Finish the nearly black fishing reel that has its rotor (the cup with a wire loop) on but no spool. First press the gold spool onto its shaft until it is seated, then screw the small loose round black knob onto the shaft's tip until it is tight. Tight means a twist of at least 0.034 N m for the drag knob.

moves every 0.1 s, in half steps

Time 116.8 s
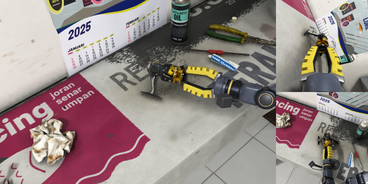C547 R526631381411506545521417552019e588588377

R500500500476502512500
R500498500471502515500
R500498500474502514500
R500500500483502510500
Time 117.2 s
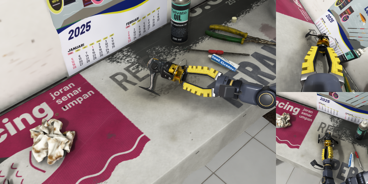C547 R526631381411506546529431566018e587587377

R500500500493500504500
R499500502
hold
hold
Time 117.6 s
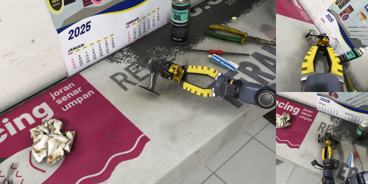C547 R526631381411506545530432567018e587587377

R502498501498500501500
R504498499493500502500
R505496497491498504500
R506494500489498503500
